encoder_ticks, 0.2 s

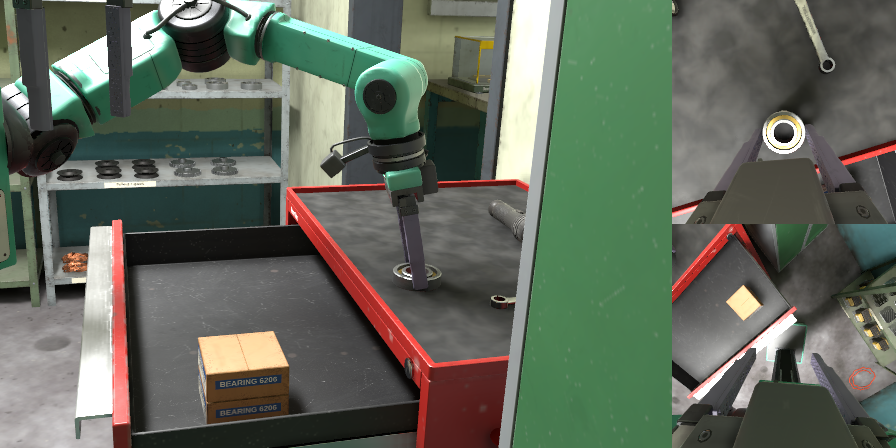R joints 146 8 -89 81 145 -104 81, 327 53 356, 0 0 -100, 0 -100 0, 80. L joints -31 129 9 73 -55 65 -154, 502 422 127, 18 11 -98, 53 -85 0, 61. Torso joints 716. Camera 854 -430 474, -46 83 -30, 87 49 4
3710,2138,1032,2974,3697,864,2971,80,1690,3510,2152,2876,1422,2792,290,61,716

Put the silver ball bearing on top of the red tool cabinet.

3710,2138,1032,2974,3697,864,2971,80,1689,3511,2152,2875,1423,2793,290,80,716
